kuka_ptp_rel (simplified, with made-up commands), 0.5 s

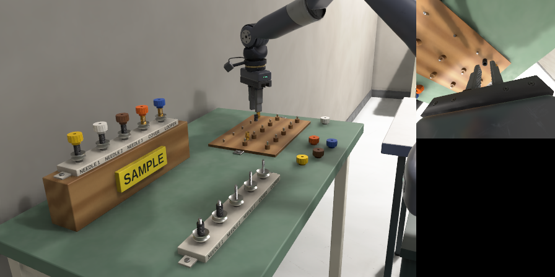R joints 19 62 49 0 68 -75, 641 -198 55, 0 0 -100, 83 -55 1, 22. Torso joints 529. Base. Camera 123 930 410, 50 -80 -35, -86 -51 -5

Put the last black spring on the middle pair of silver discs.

PTP_REL {A1 -0.11, A2 -0.05, A3 0.28, A4 -0.01, A5 -0.23, A6 0.11}
